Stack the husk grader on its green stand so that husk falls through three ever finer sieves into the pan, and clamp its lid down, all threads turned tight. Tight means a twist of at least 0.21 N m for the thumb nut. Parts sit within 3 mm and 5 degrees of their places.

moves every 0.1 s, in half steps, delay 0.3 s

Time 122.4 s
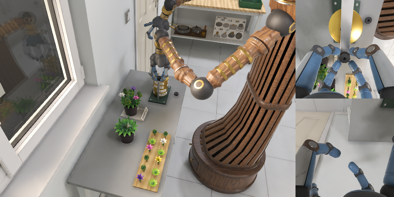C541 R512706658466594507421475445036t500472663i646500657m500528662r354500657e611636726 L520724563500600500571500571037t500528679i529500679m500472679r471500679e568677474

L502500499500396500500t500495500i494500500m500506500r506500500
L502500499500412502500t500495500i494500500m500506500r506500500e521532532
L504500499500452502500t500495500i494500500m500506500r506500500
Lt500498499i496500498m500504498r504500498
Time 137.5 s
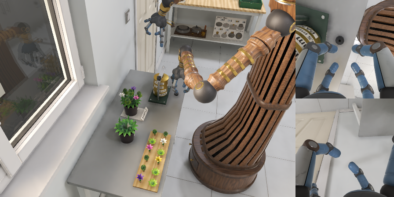C541 R509706675466593511416474453036t500472663i646500657m500528662r354500658e617636729 L558753573500600500571500571060t500540679i539500678m500460679r460500679e570677470

L502546499e508512508
L502536499e505506505
L503524497
L511512497
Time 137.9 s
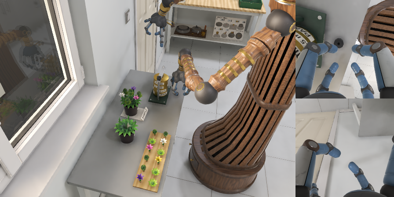C541 R509706675466593511416474453036t500472663i646500657m500528662r354500658e617636729 L558763574500600500571500571060t500540679i539500678m500460679r460500679e573681471

L519502497
L526500496i501501501
L524498496
L516488496
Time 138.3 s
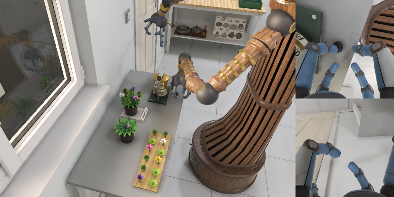C541 R509706675466593511416474453036t500472663i646500657m500528662r354500658e617635729 L559767574500600500571500571060t500540679i539499678m500460679r460500679e574682471

L505480497i501501501
L494478507
L490484516i499500500e482492520
L487488519
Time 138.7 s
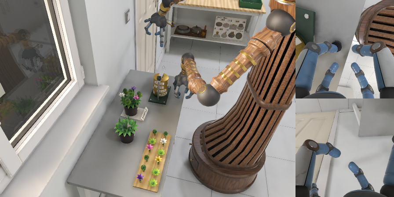C541 R509706675466593511416474453036t500472663i646500657m500528662r354500658e617635729 L563765573500600501571500571060t500540679i540500679m500460679r460500679e575682470

L487488517
L487486517
L489488518
L493492511
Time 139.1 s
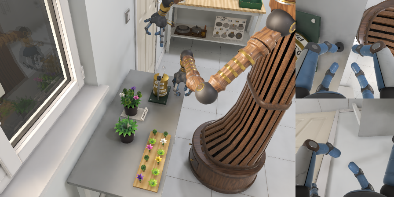C541 R509706675466593511416474453036t500472663i646500657m500528662r354500658e617635729 L560762577500600500571500571060t500540679i540500679m500460679r460500679e572681474

hold
hold
hold
L496516499t500495500i494500500m500505500r504500500
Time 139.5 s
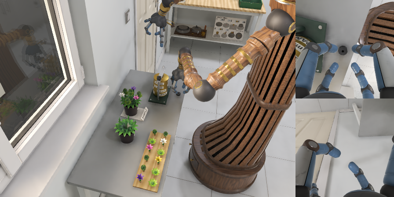C541 R509706675466593511416474453036t500472663i646500657m500528662r354500658e617635729 L558760580500600500571500571060t500540679i540500679m500460679r460500679e571681477

L492532500
L494536500t500495500i494500500m500505500r504500500e502506509
L499532498t500496500i496500500m500505500r505500500e500504506
L500526498
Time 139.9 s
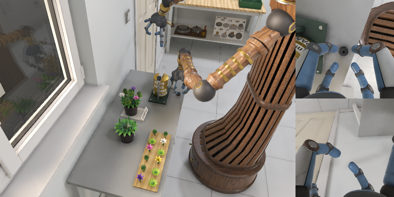C541 R509706675466593511416474453036t500472663i646500657m500528662r354500658e617635729 L557764580500600500571500571053t500536679i536500679m500463679r463500679e572682477

L502518499t500497499i495500498m500503499r503500499
L503510497t500494498i491500496m500508497r508500497
Lt500500501i501500500m500500501r501500500
Lt500502501m500498501
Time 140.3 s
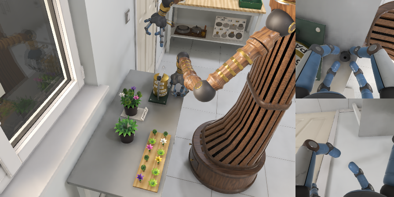C541 R509706675466593511416474453036t500472663i646500657m500528662r354500657e617636729 L557770580500600500571500571045t500532679i532500679m500468679r467500679e572683478

Lt500500501i501500502m500499501r499500502
Lt500492500i493500501m500507500r506500501
Lt500488500i488500500m500512500r511500500
Lt500498499i497500499m500502499r503500499
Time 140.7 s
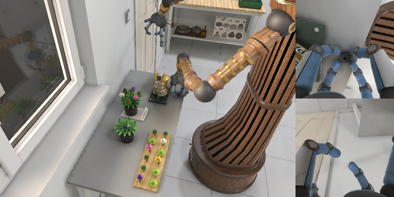C541 R509706675466593511416474453036t500472663i646500657m500528662r354500658e617635729 L557771580500600500571500571042t500531679i531500678m500469679r469500678e573683478

Lt500495497i492500496m500507496r508500496
Lt500491494i486500492m500514492r512500493
Lt500488494i483500491m500517492r516500492
Lt500491496i487500493m500513494r512500494
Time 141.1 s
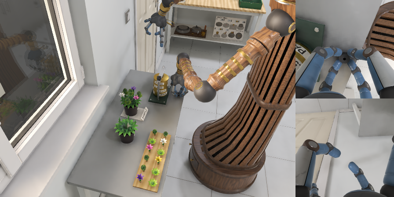C541 R509706675466593511416474453036t500472663i646500657m500528662r354500658e617635729 L557771580500600500571500571029t500524678i524500679m500475678r476500678e573683478

Lt500493497i490500495m501510496r509499496
Li490501495m501510495
hold
L502494499
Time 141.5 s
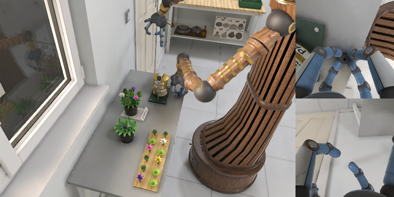C541 R509706675466593511416474453036t500472663i646500657m500528662r354500658e617635729 L557771580500600500571500571026t500523678i523500678m500476678r477501677e573683478

L502470499
L500442498e484482498
L498418500e476474498
L495404503t500491496i488501494m500512494r511499494e471470501
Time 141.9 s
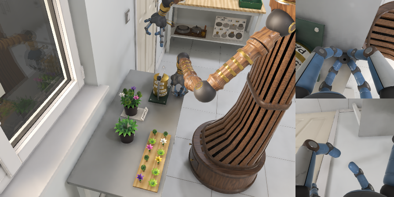C541 R509706675466593511416474453036t500472663i646500657m500528662r354500658e617635729 L557768580500600500571500571027t500523678i523500678m500476678r477500677e572683478

L492398506t500490495i486501493m500514493r513499493e469468507
L485396509t500489494i485501492m501515492r515499492e465464514
L478400513e464462522
L470404519e460460529
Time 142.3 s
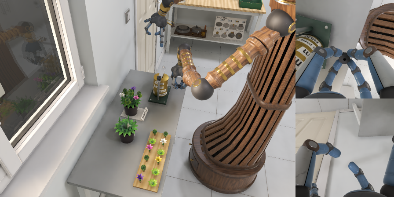C541 R509706675466593511416474453036t500472663i646500657m500528662r354500658e617636729 L556751581499600501571500571026t500523678i523500678m500476678r477500677e568678476

L460408527e458456537
L452414533e456452544
L445422538e459452549
L438432540t500491495i486501493m500514493r512499494e462452552
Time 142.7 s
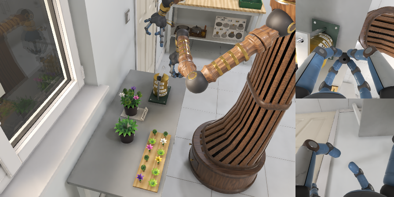C541 R509706675466593511416474453036t500472663i646500657m500528662r354500658e617636729 L549728585500600500571500571026t500522678i523500678m500476678r478500677e559668482

L436444541t500492496i488501494m500512494r511499495e466454553
L438460540t500493497i490501495m500510495r509499496e471460550
L458490528i489501495m500511495r510499495
L478514513t500492496
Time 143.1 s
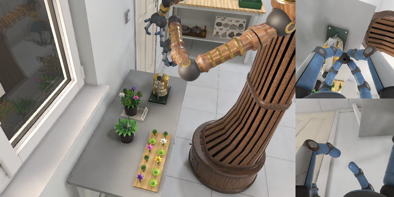C541 R509706675466593511416474453036t500472663i646500657m500528662r354500657e617635729 L536713594500600500571500571026t500522678i523500678m500476678r478500677e550658492

L493516502t500491495i487501494m500513494r512499494
Lt500492496i489501495m500511495r510499495
Lt500493496i490501495m500510495
hold
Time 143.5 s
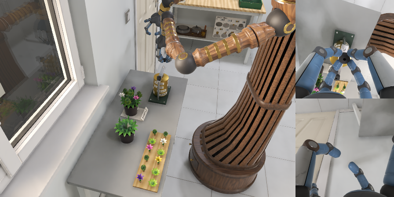C541 R509706675466593511416474453036t500472663i646500657m500528662r354500658e617635729 L529713599500600500571500571026t500522678i523500678m500476678r478500677e549656497

L502502499
L503520497
L501538496500498500500
L503536497
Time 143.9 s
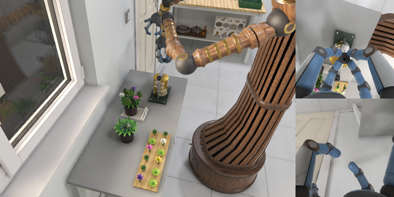C541 R509706675466593511416474453036t500472663i646500657m500528662r354500658e617635729 L529714599500600500571500571027t500523678i523500678m500476678r478500677e549656497

L503524497
L503514497t500493497r509500495
L502510499e500498502
L502510499
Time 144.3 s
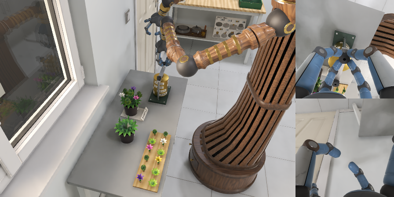C541 R509706675466593511416474453036t500472663i646500657m500528662r354500658e617635729 L529721599500600500570500571027t500523678i523500678m500476678r478500677e551660497

L502512499t500492496i489501494m500511495r510500495
Li490501495m500510496r509499496
Li488502494m500512494r511500495
Lt500491495i486502493m500514493r513500493
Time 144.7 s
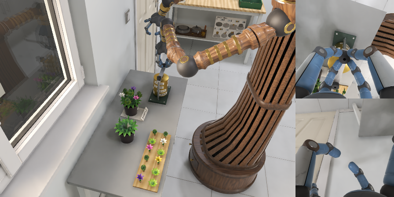C541 R509706675466593511416474453036t500472663i646500657m500528662r354500658e617635729 L529724599500600500570500571026t500522678i523500678m500476678r478500677e551660497

Lt500490495i485502492m500516492r515500492
L502500499500508500500
L502500499500542500500
L504500499500580500500e484468500
L503500497500598500500
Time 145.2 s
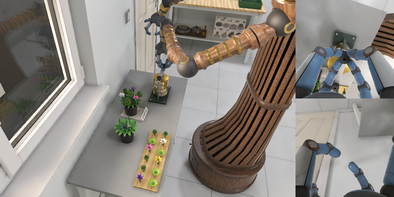C541 R509706675466593511416474453036t500472663i646500657m500528662r354500658e617635729 L529724599500600500572500570026t500522678i523500678m500476678r478500677e551660497

L503500497500602500500e482462499
L502500499500600500500
L502500499500598500500e483462502
L502500499500596500500
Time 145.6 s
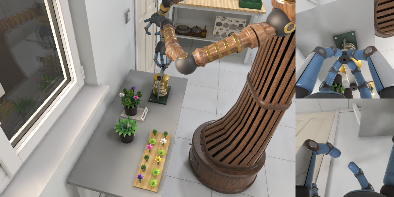C541 R509706675466593511416474453036t500472663i646500657m500528662r354500658e617635729 L529724598499600500599501510026t500522678i522500678m500476678r478501677e548653496

L502500499500596500500
L502500499500596498500e488468505
L502500499500596500500
L502500499500596500500i486503493m502516492r515498492
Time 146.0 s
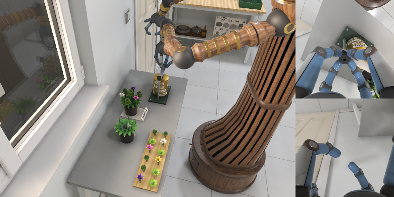C541 R509706675466593511416474453036t500472663i646500657m500528662r354500658e617636729 L529724598499600500585501448026t500522678i522500678m499477678r478501677e545647495

L504500499500596500500e490472508
L504500499500596500500
L504500499500596500500e491474510
L504500499500596500500
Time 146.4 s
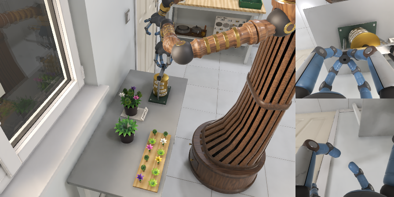C541 R509706675466593511416474453036t500472663i646500657m500528662r354500658e617636729 L529724598500600500520500402026t500522678i522500678m500477678r478501677e542638496

L504500499500596500500e494478509
L504500499500596500500
L504500499500596500500e495482511
L504500499500596500500
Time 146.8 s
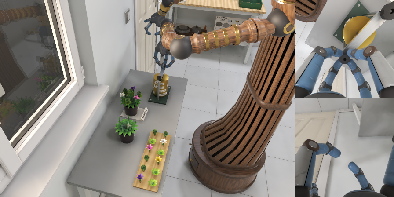C541 R509706675466593511416474453036t500472663i646500657m500528662r354500658e617636729 L529724598500600500450500414026t500523678i522500678m500477678r478501677e541632497

L505500497500596500500i486503493m501514493r515496492e496480509
L505500497500596500500
L504500499500596500500e496482509
L505500497500596500500
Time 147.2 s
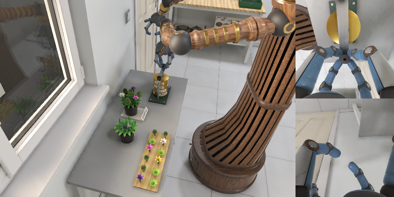C541 R509706675466593511416474453036t500472663i646500657m500528662r354500658e618635729 L529724599499600500408499461026t500523678i523501678m500477677r478501677e540629497

L505500497500598500500
L503500497500596498500e498488510
L503500497500596498500t500490495i487502494m500512494r512498494
L503500497500596500500t500496498i495501498m500505498r505499498e498486510
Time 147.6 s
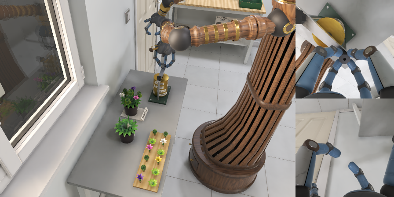C541 R509706675466593511416474453036t500472663i646500657m500528662r354500658e617636729 L529724599499600500409499541026t500523678i523501678m501477678r478501677e539624499

L503500497500596500500t500501500i500500499m499500500r499500500
L502500499500570500500t500501500i501500500m500499500r499500500
L502500499500532500500t500502500i501500500m500498500r498500500
L502500499t500502500i502501500r498499500
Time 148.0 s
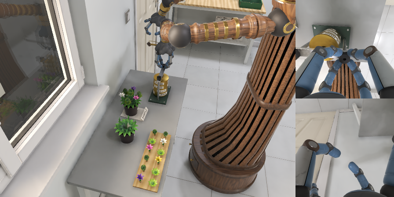C541 R509706675466593511416474453036t500472663i646500657m500528662r354500658e618635729 L529724599500600500451500587027t500523678i524501678m501477678r478501677e538621499

Lt500502500m500498500r498499500
Lm500499500r499500500
L503496497500496500500
L503494497500490500500
L500494498502466500500e500500502
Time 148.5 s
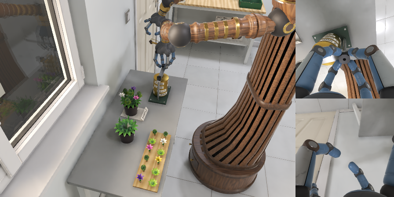C541 R509706675466593511416474453036t500472663i646500657m500528662r354500658e617635729 L529724599500600500473500596033t500527678i527501678m501474678r475500677e538620500

L500496498502432500500
L501498496500412500500t500501500m500499500e502514500
L503500497500408500500i501499500m500498500r498499501
L502498499500406500500t500501500i502499500r497499501e502516500
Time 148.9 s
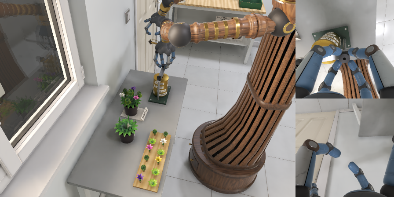C541 R509706675466593511416474453036t500472663i646500657m500528662r354500658e617635729 L529723599500600500462500592033t500527678i527501678m501474678r475501677e538620500

L502498499500406500500t500501500
L502498499500408500500m500499501r498500501
L502500499500406500500e503520503
L502498499500404500500
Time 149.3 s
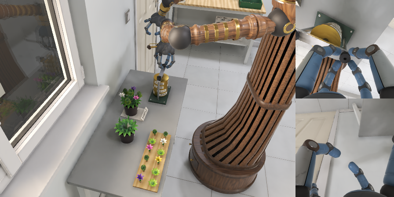C541 R509706675466593511416474453036t500472663i646500657m500528662r354500658e617636729 L529723598500600500408500539036t500528678i528501678m501472678r473500678e539624498

L502498499500402500500e504518501
L503500497500402500500
L500498498500404500500e504520501
L502500499500404500500
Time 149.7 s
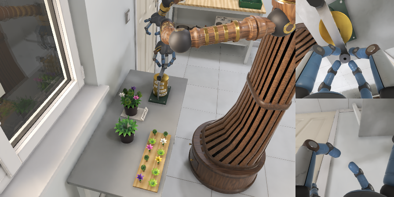C541 R509706675466593511416474453036t500472663i646500657m500528662r354500658e617635729 L529723599500600500405500468037t500528678i529501678m501471679r472500679e540628497

L500500498500402500500
L503498497500402500500e506524501
L503498497500404500500
L502498499500404502500e506524501
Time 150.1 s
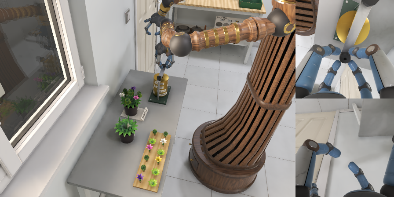C541 R509706675466593511416474453036t500472663i646500657m500528662r354500658e617635729 L529723599500600500452500412037t500528678i529501678m501471679r472500679e541633496

L502500499500402500500
L502498499500402500500e508526502
L501498496500402500500
L502498499500404500500e510530502
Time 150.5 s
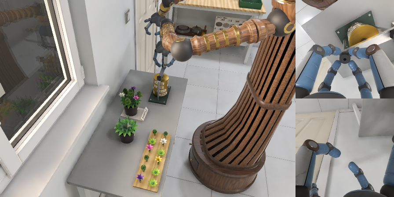C541 R509706675466593511416474453036t500472663i646500657m500528662r354500658e617636729 L529723599500600500524500403037t500528678i529501678m501471679r472500679e542639496

L502500499500404500500
L502500499500402500500e511530505
L502500499500402500500
L502498499500404502500
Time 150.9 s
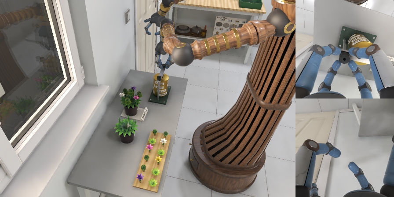C541 R509706675466593511416474453036t500472663i646500657m500528662r354500658e617636729 L529723598500600500583500444037t500528678i529501678m501471679r472500679e545645495

L503500497500404502500e513534505
L503498497500402500500
L500498498500402500500e515534506
L502500499500402500500
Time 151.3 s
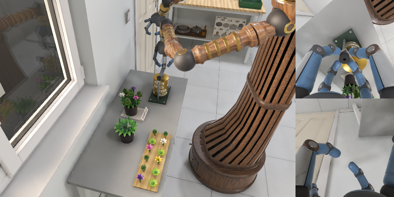C541 R509706675466593511416474453036t500472663i646500657m500528662r354500658e617635729 L529723599500600500599500515037t500528678i529500678m501471679r472500679e548653496

L502498499500400502500t500498500i498500500m499503500r503500500e520538511
L504498499500398502500t500492500i493500500m499505500r505500500
L502498499500404502500t500491501i490500501m500506500r505500500e519534513
L502500499500442500500t500496500i496500500m500506500r505500500
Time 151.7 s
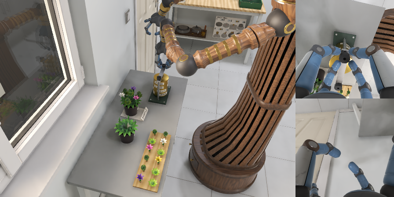C541 R509706675466593511416474453036t500472663i646500657m500528662r354500658e617635729 L529723598501600500562500579037t500528678i529500678m501472679r472500679e552661497

L503500497500480500500t500501499i501499499m500501499r505500500
Lt500495498i493499497m500506497r504500498
Lt500489496i485499494m500512494r509500495
L500500498500508502500t500488495i483499493m500514493r511500494
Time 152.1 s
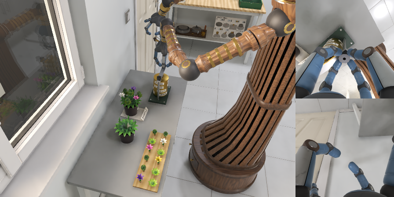C541 R509706675466593511416474453036t500472663i646500657m500528662r354500658e617635729 L529723599500600500511500599028t500523680i525501680m500475680r477500679e555666498

L502500499500544502500t500487494i482500491m500516492r512500493
L503500497500584500500t500487493i481501490m500518491r514500492e479462495
L503500497500600500500t500486493i480502489m501520490r516499491
L501500496500600500500e476458496
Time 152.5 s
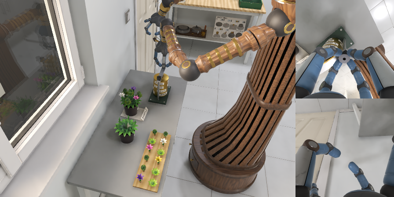C541 R509706675466593511416474453036t500472663i646500657m500528662r354500658e617635729 L529723599500600500517500599026t500522679i523499680m499476679r478500679e554665498

L501498496500600500500i480503490m502519490
L501498496500598500500e480460499
L501498496500598498500
L500500498500598500500e483462502
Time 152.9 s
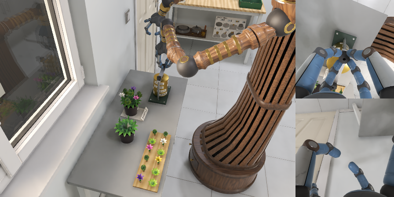C541 R509706675466593511416474453036t500472663i646500657m500528662r354500658e617635729 L529723599499600500572500569025t500521679i523499679m499476679r478501678e550658496

L500500498500598500500
L502498499500598500500i480504490r516498491e486464507
L502500499500598500500
L502500499500598500500
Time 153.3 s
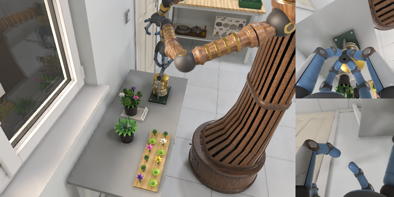C541 R509706675466593511416474453036t500472663i646500657m500528662r354500658e617636729 L529723598500600500600500501025t500521679i523499679m499476679r478501678e546650495

L502498499500598500500e488468507
L502498499500600500500
L502500499500600500500i480505489m503519490r516497491e489470510
L502500499500598500500
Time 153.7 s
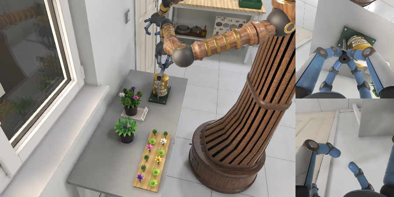C541 R509706675466593511416474453036t500472663i646500657m500528662r354500658e617635729 L529723598500600500568500426025t500521679i522499680m499476679r478500678e543641495

L504498499500598502500
L504498499500596500500e494476509
L504500499500594500500
L504500499500594500500e494478509
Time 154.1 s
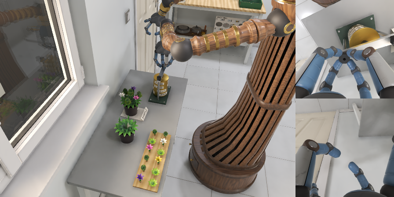C541 R509706675466593511416474453036t500472663i646500657m500528662r354500658e617636729 L529723598500600500508500400025t500521679i523500680m500476679r478500678e542636496

L504498499500594500500
L504498499500594500500e496482509
L505500497502594500500
L505500497502594500500e496482507
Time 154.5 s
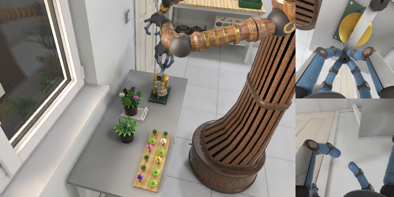C541 R509706675466593511416474453036t500472663i646500657m500528662r354500658e618636729 L528723598500600500433500425025t500521679i522500679m500476679r478500678e540630497

L505498497500594500500
L505500497500594500500i480505489
L505500497500594500500e497484505
L505498497500594500500
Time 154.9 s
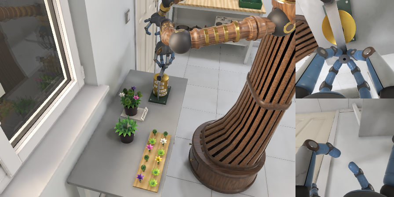C541 R509706675466593511416474453036t500472663i646500657m500528662r354500658e618635729 L528724599500600500401500487025t500522680i522500679m500476679r478500678e539625498

L505500497500594500500
L503500497500594500500t500490495i486504493m501513494r511498495e499488506
L503498495500594500500t500497498i495501498m500504498r503499498
L503500495500588500500t500501500i500499500m500499500r499500500
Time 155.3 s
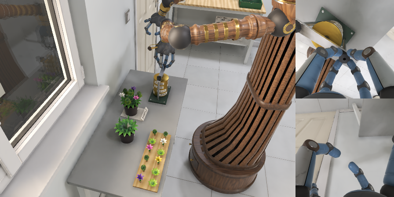C541 R509706675466593511416474453036t500472663i646500657m500528662r354500658e617636729 L529724599499600500417500555025t500522680i523501680m500477679r478500678e538622499

L503500497500556498500t500501500i501500500r499500500e499496504
L503500497500522498500t500501500i501500500m500498500r498499500
Lt500502500i502501500m500497500r498499500
Lt500506499i505501499m500494500r494500500
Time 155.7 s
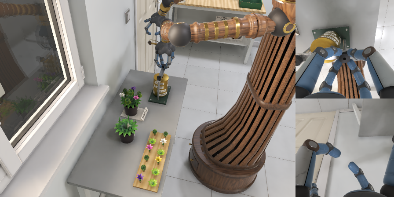C541 R509706675466593511416474453036t500472663i646500657m500528662r354500658e617635729 L529724599499600500464500593028t500523680i524500680m500476679r477501678e538620500

Li505500498m500497499r495500500
L500496498500496500500t500503499i503500499m500499500r497500500
L500498498500490500500i500499500
L500498498500472500500t500499499
